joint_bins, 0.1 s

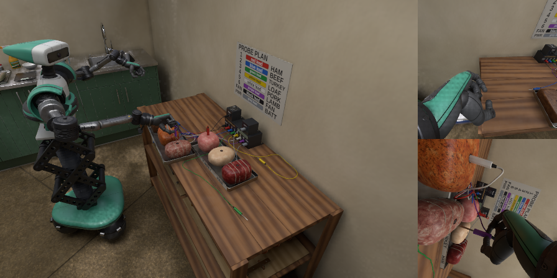R joints 103 77 -109 103 11 -38 15, 627 -459 172, 56 -73 -40, 80 60 4, 1, tips 18 34 106, 19 56 108, 7 46 62, -10 43 56, -22 42 51. L joints 53 61 -27 117 64 -74 73, 538 210 244, 17 -57 -81, -94 -33 3, 11, tips 18 -29 106, 17 -66 108, 6 -44 74, -10 -40 66, -22 -40 59. Torso joints 265. Base. Camera 392 -1566 905, 29 77 -57, 93 -36 0

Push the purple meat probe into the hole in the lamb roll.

126 126 128 127 126 128 131 0 128 128 128 128 128 128 128 128 128 128 128 128 128 128 128 128 128 128 128 128 128 128 30 128 128 128 128 128 128 128 128 128 128 128 128 128 128 128 128 128 128 128
